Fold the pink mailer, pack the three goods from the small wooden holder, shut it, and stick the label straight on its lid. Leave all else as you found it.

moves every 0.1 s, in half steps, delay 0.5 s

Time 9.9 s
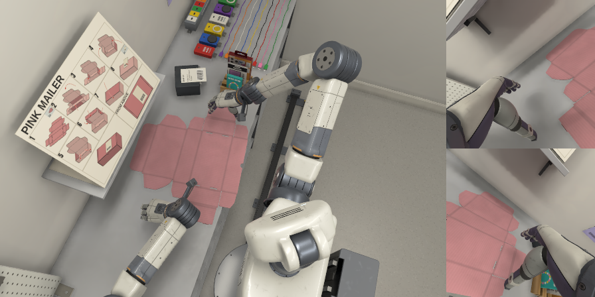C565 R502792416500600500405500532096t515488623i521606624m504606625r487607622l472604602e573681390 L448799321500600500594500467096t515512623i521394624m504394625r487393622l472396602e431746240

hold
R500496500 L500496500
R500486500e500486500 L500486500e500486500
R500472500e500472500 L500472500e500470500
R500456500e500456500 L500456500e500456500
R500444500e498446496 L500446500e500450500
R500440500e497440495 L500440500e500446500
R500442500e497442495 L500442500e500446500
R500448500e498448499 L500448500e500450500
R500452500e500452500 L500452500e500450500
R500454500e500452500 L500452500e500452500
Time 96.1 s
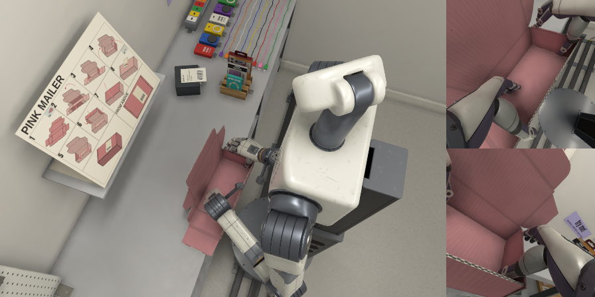C565 R517829390473593525419465546093t535497624i522607624m504602625r488603621l472600604e608766420 L503832338539591489555467423096t517509622i521398625m504394625r487395622l472398603e547777259

Ri515495500 Lr496499500
Rt468501499i515495500 Li500497499
Rt469501499i515495500 Lm500499500r496498500
hold
Rt470501499i514496500 Lm500499500r497497500
Ri514496500
Rt470501500i514496500
Rt471501500i514496500 Lr497496499
Rt472501500
Rt473501500i513496500 Lr497495499
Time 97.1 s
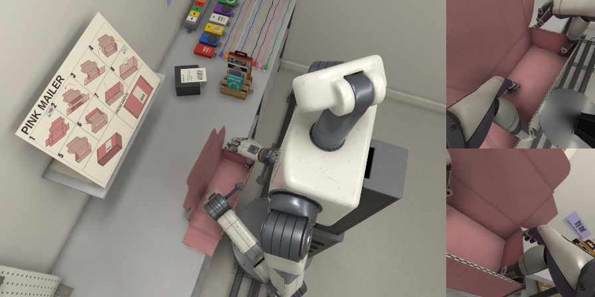C565 R517829390474593525419464546094t537496624i522606624m504602625r488603621l472600604e608766420 L503832338539592489555467423096t517510622i521394624m505394626r487395622l472396602e547777259

Ri513496500 Lm499499500r497495499
Rt472500500i513497500
Ri513497500 Lr497494498
Ri513497500
Ri513497500 Lm498499500
Ri513497500 Lr497494499
Rt471500501i513498500 Lr497493499
hold
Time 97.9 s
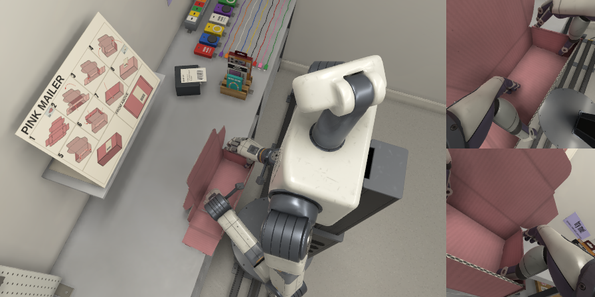C565 R517829390474593526418465546093t537496623i522606624m504602625r488603621l472600604e608766420 L503832338539591489555467423096t517510622i521394624m505393625r487395622l472396602e547777259

Rt471501500i512498499 Lr497493498
Ri512498499 Lm498500500r497492498
Rt470501500
Lr497492497
Rt469500500
Ri513498499 Lr497491497
Rt469501500
Rt468501500
hold
Rt467501499i512498499
Ri512498499 Lr497490498
Rt467501499i512498499 Lm499501501
Rt466501499i513498499 Lr497490497
Ri513498499
Rt466501499i513498499
Rt465502499 Lr496489496
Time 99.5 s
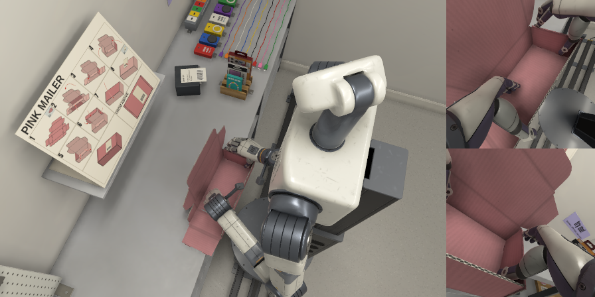C565 R517829389474593526419465546093t535497624i521606624m504602625r488603621l472600604e608766420 L503831337539591489555467424096t517510622i521394624m504393625r488394622l472396602e547777259

Ri513498499 Lm500501501
Ri513498499
Rt467502498
hold
Ri513498500
hold
Lr497493498
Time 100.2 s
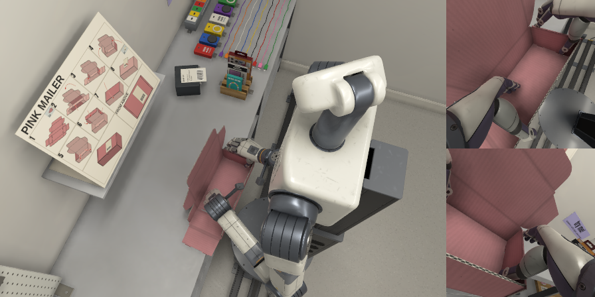C565 R517829389474593526419464546093t532497624i521607624m504602625r488603621l472600604e608766419 L503831337539591489556467424096t517509622i521394624m504393625r488392621l472396602e547777259

Ri514497500 Lr497494498
Ri514497500
Ri514497500 Lr497496499
Ri514497500 Lr498498500
Rt469501498i514497500
Ri514497500 Lr499499500
Ri514497500 Lr499500500
Rt470501498 Lr499501500
Lm498500500r499501501
Rt471501498i514496500 Lr499502501
Ri514496500 Lr500503501
Rt471501498i514496500 Lr500503502
Rt472501498i514496500 Lr500504502
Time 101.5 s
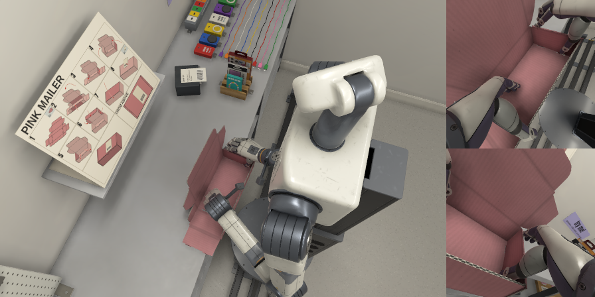C565 R517829390474593526419464546093t531497625i521607624m504602625r488603621l472600604e608766420 L503832338538592489556468424096t518510622i521394624m504394626r487389620l472396602e547777259

Ri514496500 Lm498499500r500505502
Ri514496500
Ri514496500 Lr500506502
Ri514496500
Rt472501499i514496500 Lm499498499r500507502
Rt473501499i514496500 Lr500508503
Ri514496500 Lt493497500
R505502497504486495500t475501499i514496500 Lr500509503
R502502494506498500500i514496500 Lm500499500r500510503
R501502493507510501500t475500499i513496500
R498502490512518505500t477501500i512497500 Lr499510503
R495502490513516509500t481501500 Lr499511503
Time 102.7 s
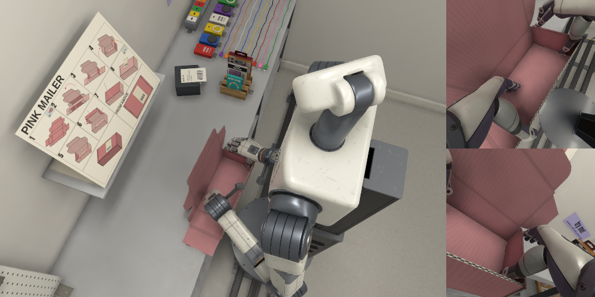C565 R517829390474593526418464545093t532496624i521607624m504602625r488603621l472600604e608766420 L503832338538592489556468424096t519511622i521394624m503394625r488390621l472396602e547777259

R494498492521510516500i509498499 Lm501499501r499512503
R492496493524500521500t483503499i506500499
R492496493524492521500t484504499i504502498 Lr499510502
R493498496518488516500i503503498 Lr500503501
R496500502513488509500i501504498 Lm501501501r501494499
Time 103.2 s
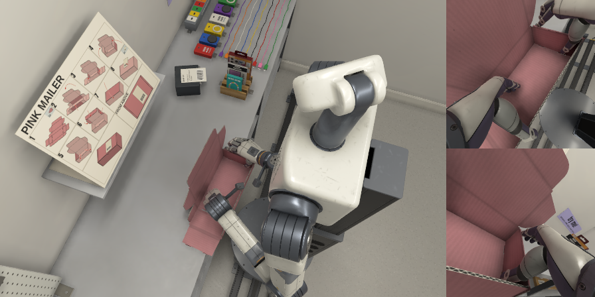C565 R517829389475591532427460556094t524494624i527604625m504602625r488603621l472600604e607770411 L503832338538592489556468424096t518511622i521394624m503393625r488390621l472396602e547777259

Ri499505497 Lr501492498
Ri495502499 Lr500491498
Rt492507500i493501500 Lm501502502r500492498
Ri493500500 Lr499492498
Rt493506500
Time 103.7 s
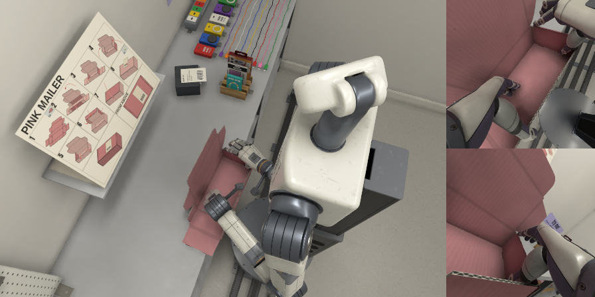C565 R515827387463582544435444551096t514491623i530602625m504602625r488603621l472600604e606771407 L503832337539592489556467424096t518510622i521394624m504392624r487402624l472396602e547777259

Lm501503502r499493498
Lt492497500
Rt493505500
Lm501503502
Rt494504500
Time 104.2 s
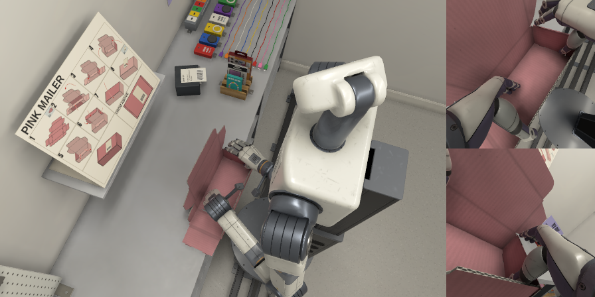C565 R515827387462581544435443550096t515492623i522602625m504602625r488603621l472600604e606771407 L503832337539592489556467424096t518510622i521394624m504392625r488394622l472396602e547777259

Lm501504502r499498499
Lr499500499
R499504507 Lr499501500
R500504506501494498500t494503500 Lm501504502r500502501
R505508504495484496500 Lr500503501
R507512504487480491500
R507518504482482484500t494503500e506482548 Lm501505502r501503501
R506522502480490480500
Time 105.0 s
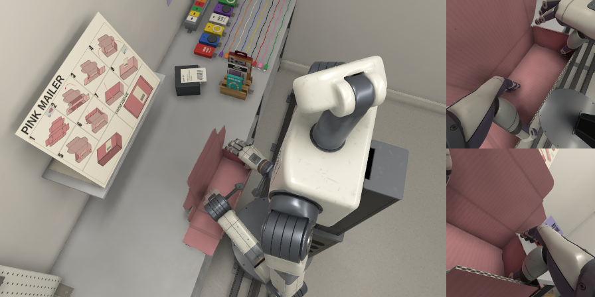C565 R515827387462581544435443549094t516493624i521602625m504602625r488603621l472600604e606771407 L503832337538592490557468424096t518510622i521394624m504393625r487390620l472396602e547777259

R504526498482494481500
R503530497485494484500i502492503
R501530498t494497499i503487505 Lr500499500
R501530498494494489500i504483507
R501528498496494489500i505480508
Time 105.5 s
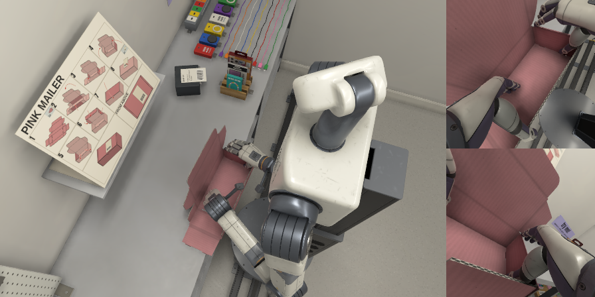C565 R515829387464588532427453548093t517498624i519609623m504602625r488603621l472600604e607769414 L503832337538592490557468424096t518510622i521394624m504393625r488394622l472396602e547777259

Ri506477508 Lm499501500
R503528500i507474509 Lr499500500
Rt496497499i507471509 Lm498500500
Ri508470509
Rt496498499i508469508
Ri509469507 Lm498499500
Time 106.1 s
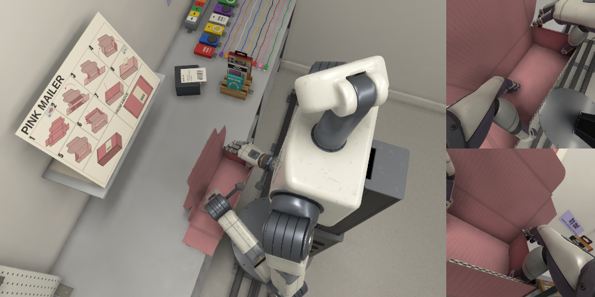C565 R516830386467591527425458550094t516499625i515615619m503603625r488603621l472600604e607768415 L503832337539592489556467424096t517510622i521394624m505396626r488393622l472396602e547777259

Rt495499499i510469506 Lt495498500
Lm498498499r501499500
Rt494501500i510472505
R503520487501490490500i511473505 Lm499497499
R506510490508488497500 Lr501500501
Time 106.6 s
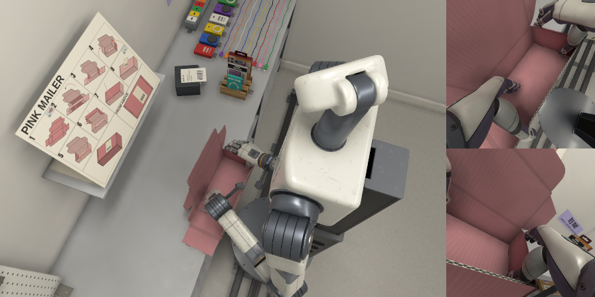C565 R515830387467590527426457551093t518497624i515607623m503602625r488603621l472600604e607768415 L503832338538592489556467424096t516510622i521394624m504396626r487393621l472396602e547777259

R507502492514488502500i511475504
R507496492520488507500i511478503 Lm500497500
R505494494521492510500i511482502
R504494493521492510500i511487501 Lr500499500
R501496493516492509500i511493500
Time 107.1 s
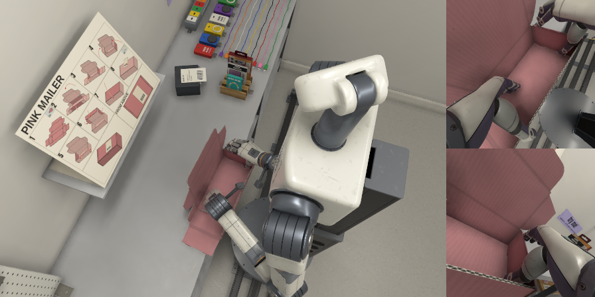C565 R515830388466589528426455551093t520494623i518602625m504602625r488603621l472600604e607768415 L503832337538592488556467424096t516510622i521394624m503395625r488393621l472396602e547777259

R498498493513490506500t487506501i510498499 Lr499499500
Rt487506501i509502499
Rt486506501i510505498
Rt486506501i508507497 Lr499499500
Rt485506501i506509497 Lt495497500m501498501
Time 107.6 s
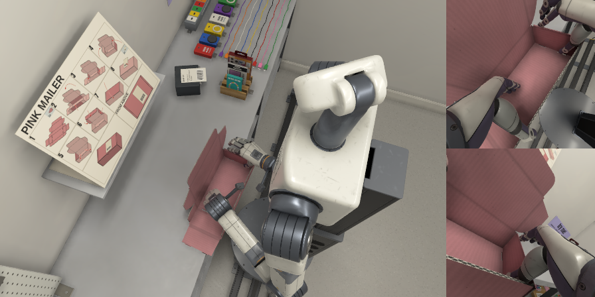C565 R516827389459582540432444546091t526490623i523589628m504602625r488603621l472600604e608769413 L503832337538592489556467424096t517510622i521394624m503394625r488394622l472396602e547777259

Rt486506500i499510497
Ri492508498
Rt486505500i491506499
Ri493504499
Rt486506500i496503499 Lm500499501r498500500
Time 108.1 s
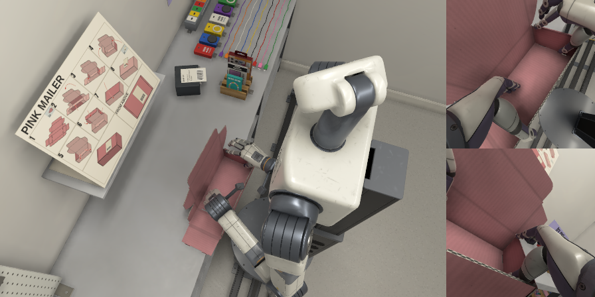C565 R516827388456580541431441542092t521491624i533594627m504602625r488603621l472600604e607769413 L503832337539592489556467424096t517510622i521394624m504393625r488393621l472396602e547777259

R502502507
hold
Rt486505500
Rt486506500 Lr498501501
Lm500500501
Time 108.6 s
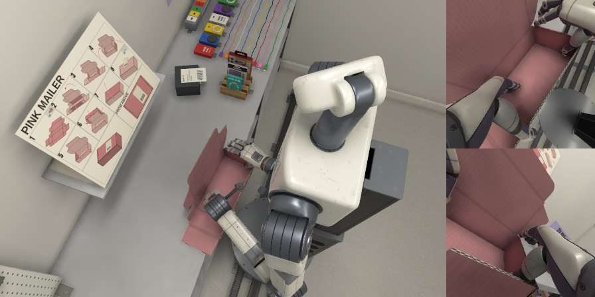C565 R516827387456580540431441542096t519492624i522602625m504602625r488603621l472600604e607769413 L503832337539592489556467424096t517509622i521394624m504393625r488392621l472396602e547777259

hold
Lr497501500
hold
hold
Rt486505499 Lr498501500
hold
hold
Rt486506500 Lr498501501
Lm500501500
Lr499502501
hold
Lm500501501
Lm499501501
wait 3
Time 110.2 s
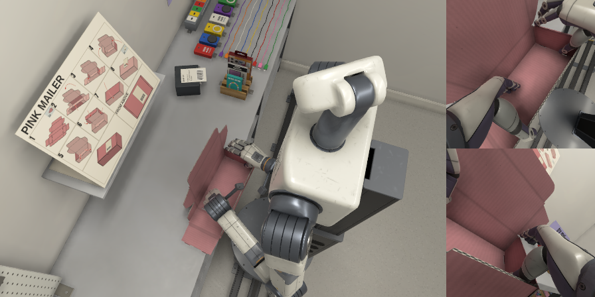C565 R516827387456580540431441542095t518492624i521602625m504602625r488603621l472600604e607769413 L503832338539592489556467424096t517509622i521394624m504394625r487393621l472396602e547777259

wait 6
Lm498501500
hold
hold
hold
Lr499503501
Rt487505500
hold
hold
Rt487505499
hold
hold
R502502507504498498500 Lm500501501r500503502
hold
hold
hold
Lm499500500
hold
hold
Lr499504501
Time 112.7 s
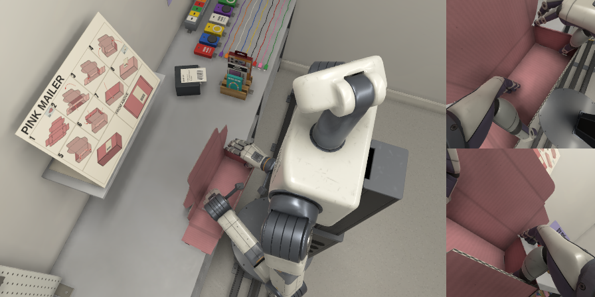C565 R516827387456580540431441542095t518492624i521602625m504602625r488603621l472600604e607769413 L503832337538592489556468424096t517509622i521394624m504394626r488393622l472396602e547777259

R502502507503496497500
R503506505494488492500 Lr498504500
R505510504486482485500
R506516505483482480500
R506518505484486478500
R505518504489488482500t488501499i499500500 Lr499503501
R505516504491490486500t488499499 Lm499500501
Rm503496501 Lr499502502
hold
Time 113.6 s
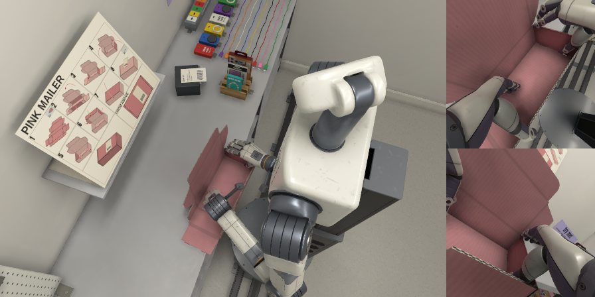C565 R516829387460586530424450541092t518496624i522603625m504603625r488603621l472600604e608767417 L503832338539591489556467424096t517509622i521394624m504394625r487394621l472396602e547777259

R502510504501494496500i499499500m504495501
Rt489497498 Lm499499500r499501501
R502510504m505494501
Rm505493501
Rt489497499m506493502 Lr499501500
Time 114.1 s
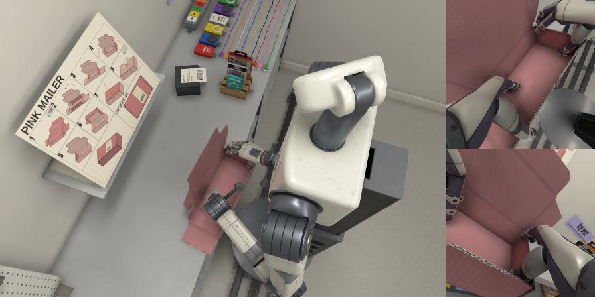C565 R516830386465591523419459542089t518500625i521603625m501605625r487603621l472600604e608766420 L503832338539592489556467423096t517509622i521394624m504394626r487394622l472396602e546777259

hold
Rm507493502 Lr499500500
Rt489497498m507492501
Rm507492501
Rm508492501 Lm498499500
Rt489497499m508492501
Rt490497499m508491501
Rm508491501 Lr499500500
Ri499501500
Rm508491501 Lr499499500
Rm508490501 Lt496499500
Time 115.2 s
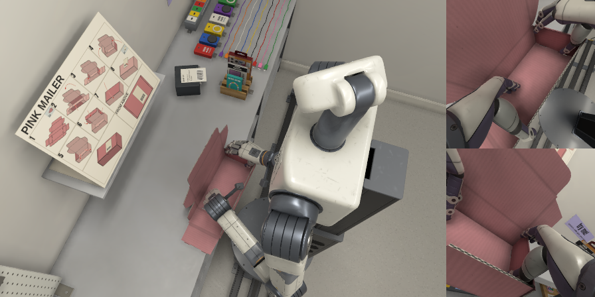C565 R516830387466591523419459543089t519499625i522602625m503604625r487603621l472600604e608766420 L503832338539592489556467424096t516509622i521394624m504394625r487394621l472396602e546777259

hold
Rm509490501
Ri498500500
hold
Ri497501500m508489501
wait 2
Rm509489500
Ri497502499 Lr499498501
Ri496502499
Lm499499501
hold
Lr498498499
R503506500503494500500t490500500i496502498m509486500r500497500l500499500
R500500503509498505500i496502498m509485500 Lm500499500
R499494504514502512500t494499500i498498499m503492500r500495500l500499501e497506492 Lr498497499
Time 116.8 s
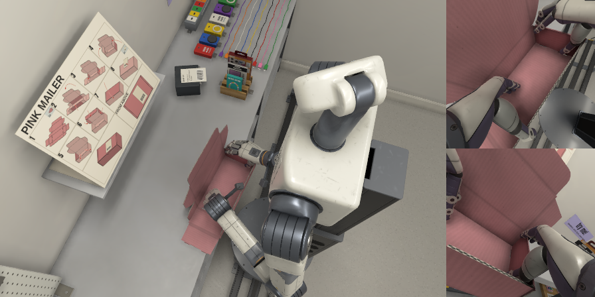C565 R516830387466591523420459543088t519499625i522602626m503603625r487603621l472600604e608766420 L503831337538592489556468424096t516509622i521394624m503394626r488394623l472396602e547777259

R497488503520504517500t495499500i499499499m501495500r500497500
R496484505521500524500t496503500m500495500r500496500l499499500 Lm500499500
R495484503522496530500i498504498m500498500
R495488503517490526500i498505498l500500501 Lm501499501r497497499
R497494500511484515500t496502500i499508498
R497498500506484505500t496512501i500503499m500497500l500499500 Lm501500501
R497500503502488501500t497524501i500495501m500493500
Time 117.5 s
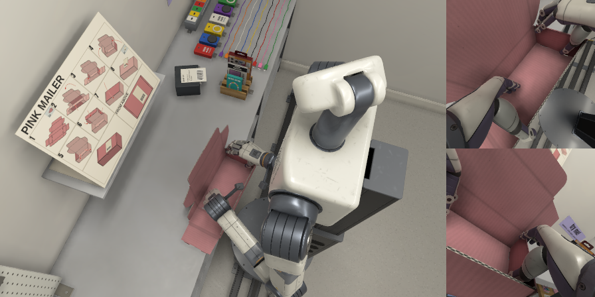C565 R516829387461586531425450543087t519494624i523595627m504596625r488598621l473598606e608768416 L503832337539592489556467424096t516509622i521394624m503393625r488394622l472396602e547777259

Rt497533499i500486503m500491500
Rt495493499i500499499m500503500
Rt494480498i500505497
Rt494473498i500506497
Rt494482497i500502499 Lr497498500
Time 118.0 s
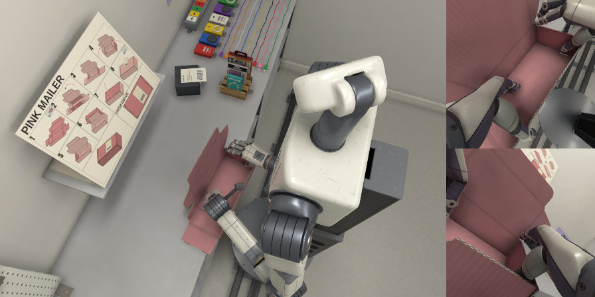C565 R515826387446577535429437531080t519501625i521598626m504593625r488596621l473594607e607767419 L503832337539591489556467424096t516509622i521394624m504393625r488393621l472396602e546777259

Rt493487497 Lm501501501
Ri500499500 Lr497499500
Rt492494498
Rt492497498
Rt491498498
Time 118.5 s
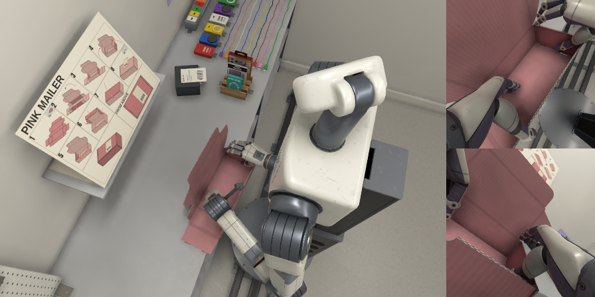C565 R514826387446577534429436531081t518499625i521595625m504594625r488596621l473592608e607767419 L503832337539591489556467424096t516509622i521394624m504393625r488393621l472396602e547777259

Rt491499498
Rt491500499
Rt491500499
R502506504501496493500t490501499
R503514503496496486500t490502499
R505518504491494479500t490502499 Lm501502501
R507520504490494478500t490501499
R507520504490494481500t491500499
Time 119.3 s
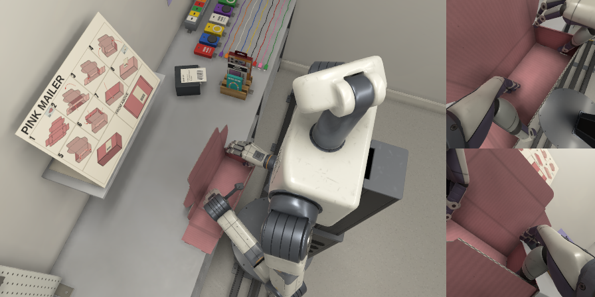C565 R514826386446577534429436531085t517495623i521594625m504594625r488596621l473592608e607767419 L503832337539592489556467424096t516509622i521394624m504393625r488393622l472396602e547777259

R506520505490496484500t490499499m501494501 Lr497500500
R505520507493496486500m501491502 Lm500502501
R503520508495496488500m502488503
Rt491496498m502486503 Lr497501500
Rt491495498m502484504
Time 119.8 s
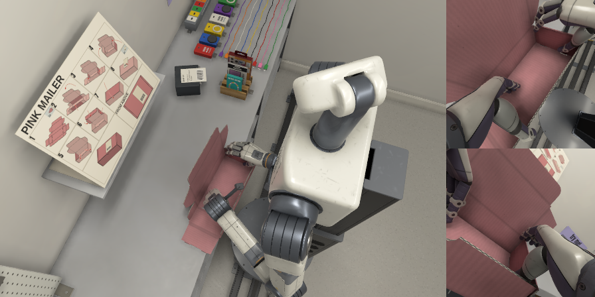C565 R515828386453584528422446532081t516502624i521594625m503602623r488596621l473593608e607766421 L503832337539592489556467424096t516509622i521394624m504393625r488392621l472396602e546777259

Rm502482504 Lr497502500
Rt491495498m503481504 Lr498502501
Rt491495498m503480503
Rm503479502 Lm500503501
Rm503477502 Lr499502501
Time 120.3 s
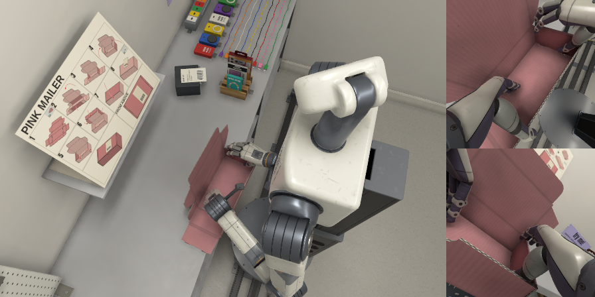C565 R515828385454585526422447533081t515503624i521594625m503603623r488596621l473593608e608766421 L503832337539592489556468423096t517510622i521394624m504393625r487392621l472396602e547777259

Rm502476502 Lm499503501
Rm502475501 Lr500502501
R505526507495498485500m502474501
R506530505t491497498m502473501
R508532507493500483500m502472500
